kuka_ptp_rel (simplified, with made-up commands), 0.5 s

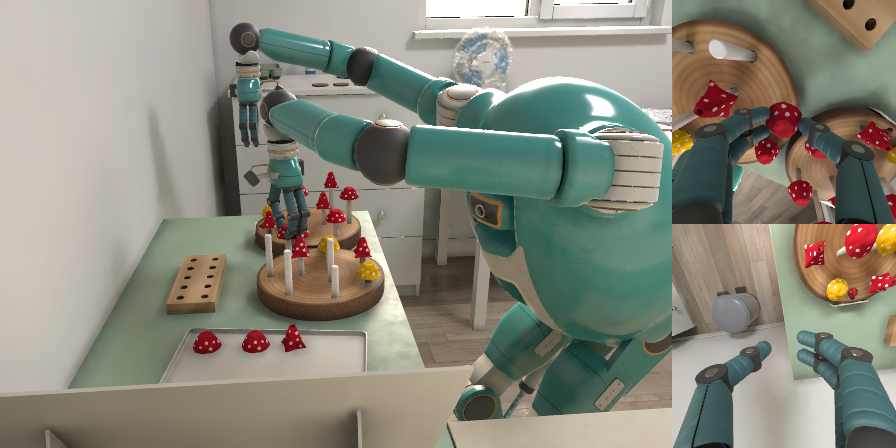R joints 106 98 -62 75 100 -104 -68, 506 -526 203, -1 0 -100, 29 96 0, 28, tips 0 -23 146, 12 22 146, -12 22 146. L joints 126 8 -71 56 -89 95 4, 494 -175 99, 0 1 -100, 33 -94 -1, 30, tips 0 24 146, 12 -23 147, -12 -23 147. Torso joints 351. Base. Camera 677 874 528, -24 -90 -37, -96 27 -1

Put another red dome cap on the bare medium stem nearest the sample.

R: GRIP(27.9)
L: PTP_REL {A1 -1.02, A2 -0.16, A3 -0.62, A4 0.32, A5 -0.58, A6 -0.94, A7 0.14}
L: GRIP(16.0)
